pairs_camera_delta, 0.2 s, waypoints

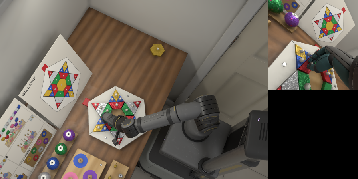R -123 152 1460, -12 30 95, -73 -67 12, 7, tips 13 29 105, 20 46 104, 5 52 106. Base. Camera 1461, 11 -36 -93

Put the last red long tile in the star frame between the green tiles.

position x=+0 y=-2 z=-4 grip=+12 thumb thumb_x=+0 thumb_y=-7 thumb_z=+0 index index_x=+0 index_y=+8 index_z=+1 middle middle_x=+0 middle_y=+6 middle_z=+0 | base forward=+0 left=+0 turn_left=+0.0
